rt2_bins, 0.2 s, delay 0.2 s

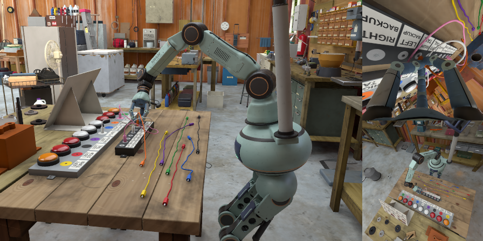R 530 -21 63, 3 67 -74, 1 74 67, 0, tips 0 -3 141, 10 2 145, -10 3 144. Base. Camera 200 1369 464, 9 -96 -27, -100 -9 1

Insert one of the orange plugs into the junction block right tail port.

0 128 128 125 128 128 128 205 128 128 128 128 128 128 128 128 128 128 128 128
